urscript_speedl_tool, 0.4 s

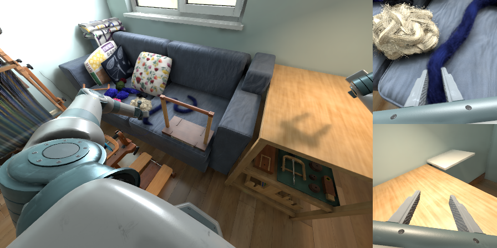R 781 313 472, 78 39 48, 38 31 -87, 70. L -363 798 788, -1 78 62, 100 0 1, 31. Base. Head 32 49. Camera 1297, 0 75 66, 100 0 0

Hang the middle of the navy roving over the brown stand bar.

speedl(in_tool([0.001, 0.000, -0.001, 0.00, 0.00, 0.00]), a=5) # right
rq_move(115) # right
speedl(in_tool([0.111, -0.012, -0.121, 0.02, 0.02, -0.02]), a=5) # left
rq_move(200) # left
set_base([0.000, 0.000, 0.000])
set_head([0.00, 0.00])
